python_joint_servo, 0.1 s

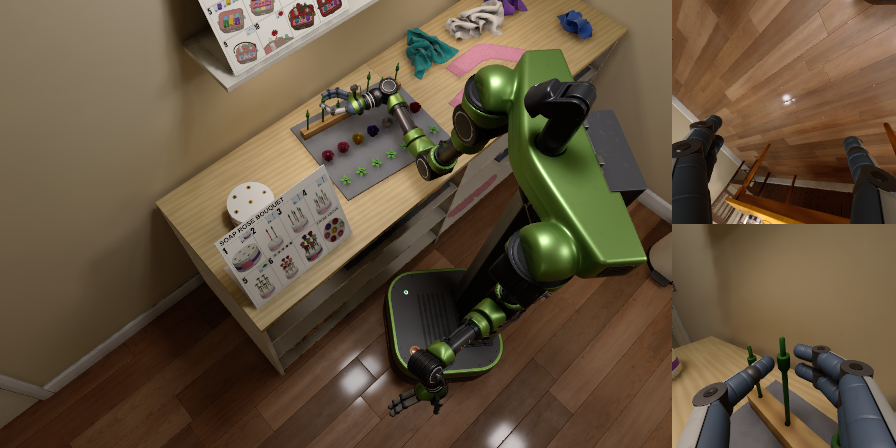R joints 70 12 86 86 -95 12, 475 -646 977, 96 -27 -10, -27 -96 0, 21, tips 0 -19 145, 12 19 146, -12 19 146. L joints 33 -23 126 -28 -108 -33, 281 427 804, 33 34 -88, -94 6 -33, 126, tips 0 75 145, 12 -74 147, -12 -74 147. Torso joints 605. Base. Camera 546 596 2367, -4 -46 -88, -100 8 1
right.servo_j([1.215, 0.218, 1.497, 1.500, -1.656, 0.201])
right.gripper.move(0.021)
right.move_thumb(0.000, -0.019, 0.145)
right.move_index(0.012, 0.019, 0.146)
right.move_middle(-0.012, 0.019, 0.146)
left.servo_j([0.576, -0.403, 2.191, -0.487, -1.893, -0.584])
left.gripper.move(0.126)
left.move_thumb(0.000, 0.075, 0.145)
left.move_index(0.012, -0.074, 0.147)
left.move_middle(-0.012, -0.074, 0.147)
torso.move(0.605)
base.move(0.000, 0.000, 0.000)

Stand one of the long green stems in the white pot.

right.gripper.move(0.014)
right.move_thumb(0.000, -0.014, 0.145)
right.move_index(0.012, 0.015, 0.146)
right.move_middle(-0.012, 0.015, 0.146)
